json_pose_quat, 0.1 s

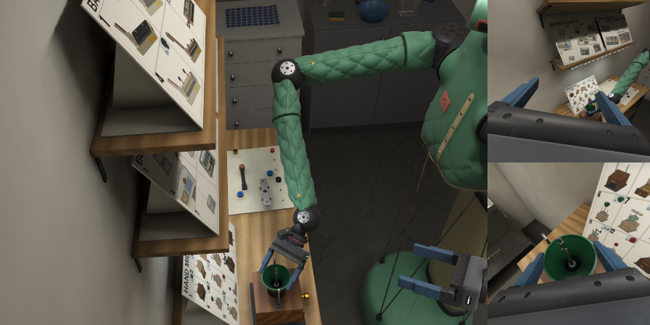R 750 307 178, 57 60 -56, 73 -69 0, 91. L 528 610 683, 82 -55 -16, -57 -74 -35, 110. Base. Camera 863 1073 1495, -4 -70 -72, -99 10 -5
{"right": {"position": [0.750, 0.307, 0.178], "rotation": [0.186, -0.813, -0.349, -0.428], "gripper": 0.091}, "left": {"position": [0.528, 0.610, 0.683], "rotation": [0.076, 0.676, -0.351, 0.644], "gripper": 0.110}, "base": [0.000, 0.000, 0.000]}

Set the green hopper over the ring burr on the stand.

{"right": {"position": [0.750, 0.307, 0.177], "rotation": [0.185, -0.812, -0.349, -0.429], "gripper": 0.082}}
